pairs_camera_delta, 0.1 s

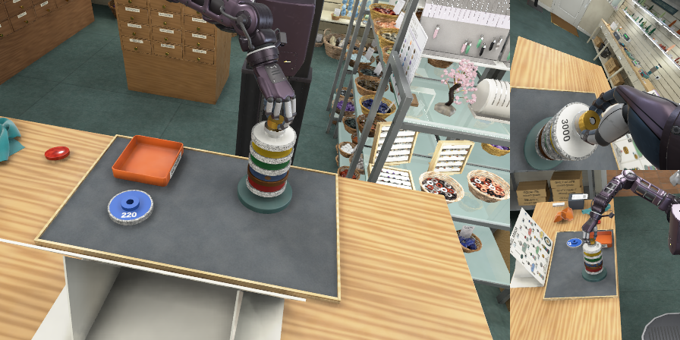R 46 -110 774, -9 75 66, 59 57 -57, 31, tips 13 17 105, 20 61 105, 5 61 106, -8 34 55, -18 33 50. Base. Camera 661, 10 -75 -66

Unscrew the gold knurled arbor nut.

position x=-1 y=+0 z=+0 rotation rx=+0.0 ry=+0.0 rz=+0.1 grip=-15 thumb thumb_x=+0 thumb_y=+7 thumb_z=-1 index index_x=-1 index_y=-3 index_z=+0 middle middle_x=+0 middle_y=-3 middle_z=-1 ring ring_x=+0 ring_y=+0 ring_z=+0 little little_x=+0 little_y=+0 little_z=-1 | base forward=+0 left=+0 turn_left=+0.0
